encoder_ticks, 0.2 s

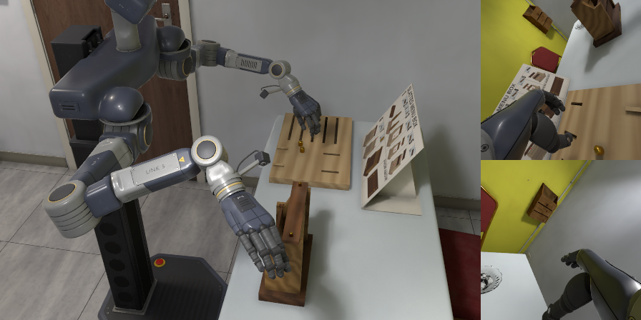R joints 88 92 -73 105 40 -79 65, 473 -539 376, 27 -32 -91, 58 -69 42, 96, tips 15 -12 123, 21 106 124, 4 106 125, -13 107 122, -28 104 102. L joints 77 73 -93 92 94 -44 -47, 525 304 152, 26 4 -96, -63 76 -14, 43, tips 15 -18 124, 24 -76 126, 7 -76 125, -10 -40 66, -22 -39 60. Torso joints 552. Base. Camera 548 -1198 1084, -15 80 -58, 99 16 -3
3055,3093,1221,3243,2506,1148,2786,96,15,-12,123,21,106,124,4,106,125,-13,107,122,-28,104,102,2924,2882,986,3097,3117,1543,1513,43,15,-18,124,24,-76,126,7,-76,125,-10,-40,66,-22,-39,60,552,0,0,2048

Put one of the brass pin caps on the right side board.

3054,3094,1221,3242,2507,1148,2785,96,15,-12,123,21,106,124,4,106,125,-13,107,122,-28,104,102,2953,2884,918,3116,3041,1571,1553,43,15,-18,125,24,-75,126,7,-76,125,-10,-40,66,-21,-39,60,552,0,0,2048
